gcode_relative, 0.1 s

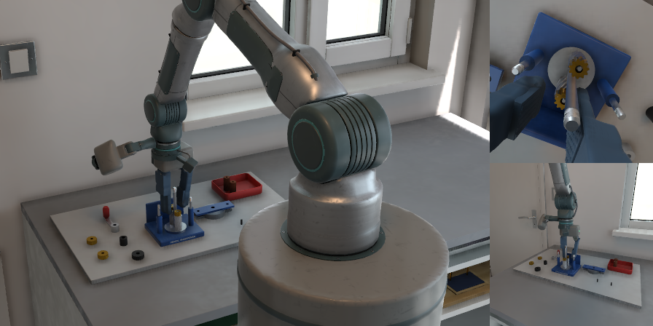R 628 49 77, 0 0 -100, -15 99 0, 26. Base. Camera -915 680 977, 80 -43 -43, -47 -88 1

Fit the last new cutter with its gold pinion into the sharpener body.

G91 G1 X-0.6 Y0.1 Z20.6
